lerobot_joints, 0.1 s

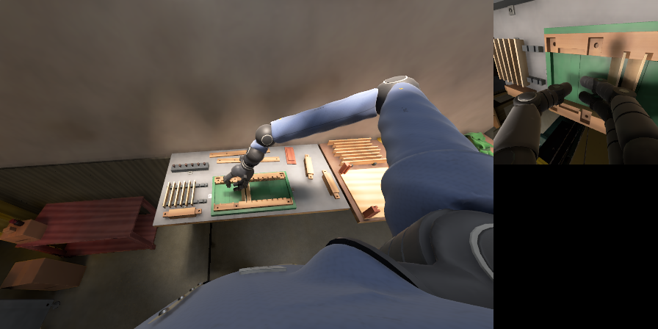R joints 83 45 -113 120 -42 -13 -104, 607 -75 82, 8 42 -90, -16 -89 -43, 13, tips 0 -18 176, 15 17 178, -15 17 178. Torso joints 927. Base. Head -15 50. Camera 133 -26 837, 61 -16 -78, -26 -97 0
{"j1.pos": 83.2, "j2.pos": 45.1, "j3.pos": -112.8, "j4.pos": 120.2, "j5.pos": -42.2, "j6.pos": -13.4, "j7.pos": -104.5, "grip.pos": 8, "thumb_x.pos": 0.0, "thumb_y.pos": -18.3, "thumb_z.pos": 176.5, "index_x.pos": 15.2, "index_y.pos": 16.8, "index_z.pos": 178.2, "middle_x.pos": -15.2, "middle_y.pos": 16.6, "middle_z.pos": 178.0, "t1.pos": 926.6, "forward.pos": 0.0, "left.pos": 0.0, "turn_left.pos": 0.0, "pan.pos": -15.1, "tilt.pos": 50.5}

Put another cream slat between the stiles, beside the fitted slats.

{"j1.pos": 84.5, "j2.pos": 36.5, "j3.pos": -111.6, "j4.pos": 117.5, "j5.pos": -48.7, "j6.pos": -14.4, "j7.pos": -96.4, "grip.pos": 8, "thumb_x.pos": 0.0, "thumb_y.pos": -17.6, "thumb_z.pos": 176.5, "index_x.pos": 15.2, "index_y.pos": 16.8, "index_z.pos": 178.2, "middle_x.pos": -15.2, "middle_y.pos": 16.7, "middle_z.pos": 178.0, "t1.pos": 925.2, "forward.pos": -0.1, "left.pos": -0.1, "turn_left.pos": 0.0, "pan.pos": -15.1, "tilt.pos": 50.5}
